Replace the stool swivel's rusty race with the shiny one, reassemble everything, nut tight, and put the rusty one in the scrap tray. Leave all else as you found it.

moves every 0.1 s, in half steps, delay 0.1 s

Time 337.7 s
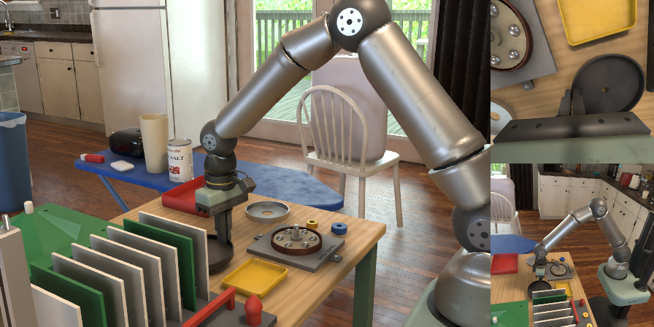C518 R485627500501600501430501428003e545510466

hold
R502500500
hold
hold
R500502500500500500533
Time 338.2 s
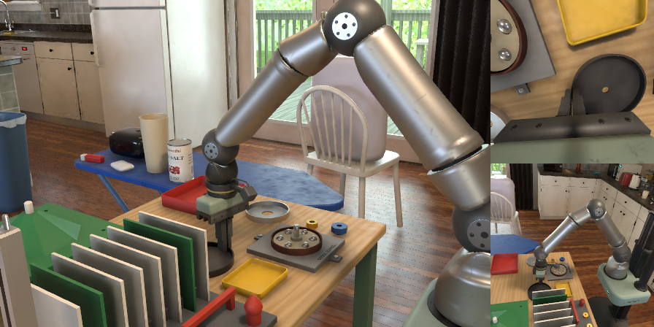C518 R485630500500600500431500428003e544511467

hold
hold
hold
R500492500
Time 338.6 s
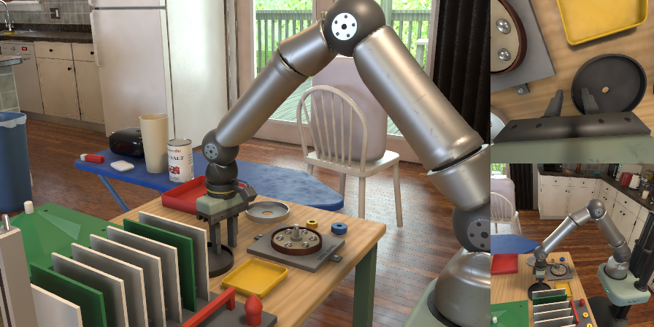C518 R485631500500600500431500428036e544512467

R500476500
R506454500
R514434501500504500500
R532428502500510500500
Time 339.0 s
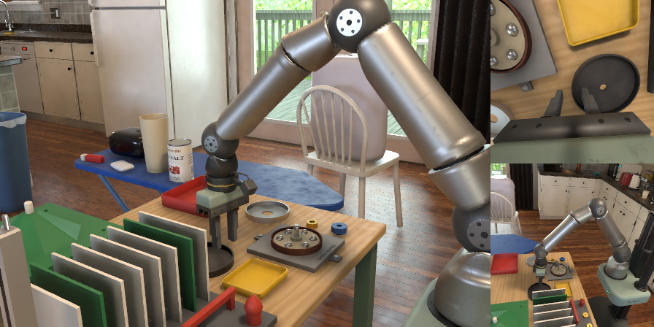C518 R485625499500600500431500428036e547509465

R558438504500516500500
R581456504500522500500
R592478503498524500500
R597496505498524498500
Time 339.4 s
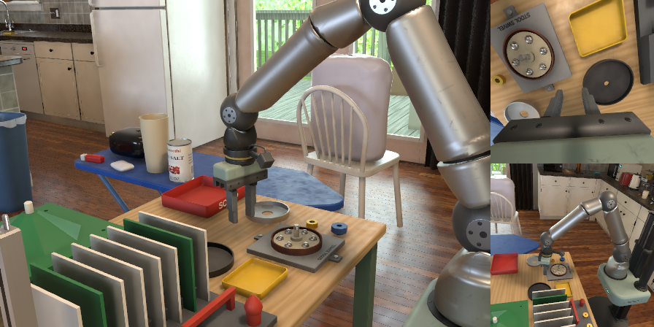C518 R497612500499600501423500437036e559500459

R597504505500522498500
R588512503500520500500
R572526503500516500500
R548538502500512498500
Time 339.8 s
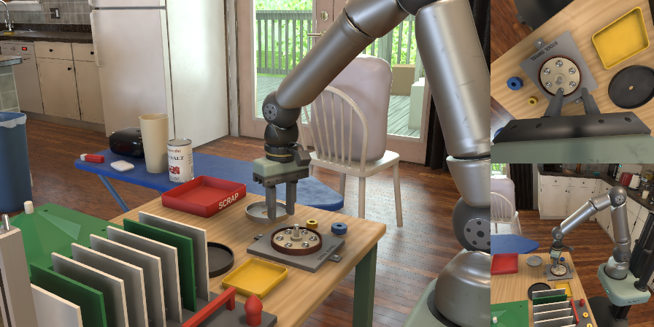C518 R518612501499600500413499451036e570495455

R520540501
R504540502
R500540500
R500530500
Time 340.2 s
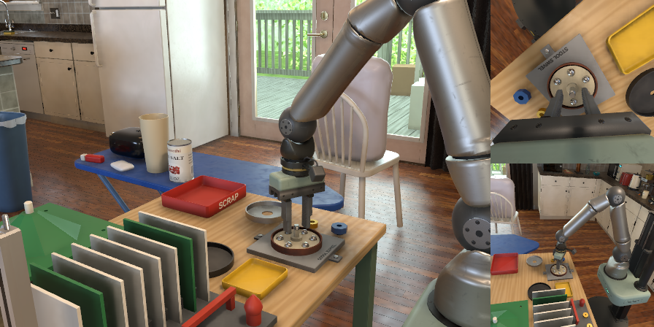C518 R524622501500600500410500456036e567497458

R500514500
hold
hold
R500498500500500500464
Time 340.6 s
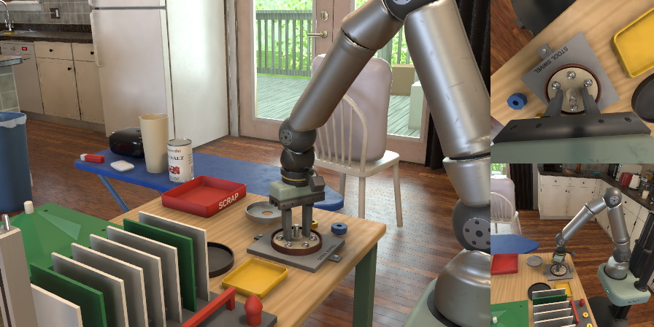C518 R524625501500600500410500455036e566498459

hold
R500500500
hold
R500498500
R500484500
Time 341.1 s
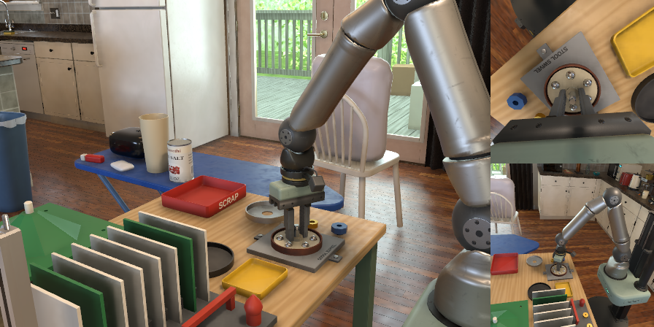C518 R524625501500600500410500455024e566498459

R500468500
R500462500
R500464500
R500464500
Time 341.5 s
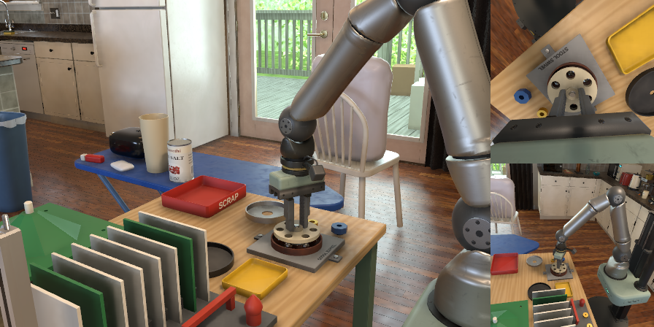C518 R524618501500600500410500455024e569496456

R494466498
R465480491
R435494483
R416500478
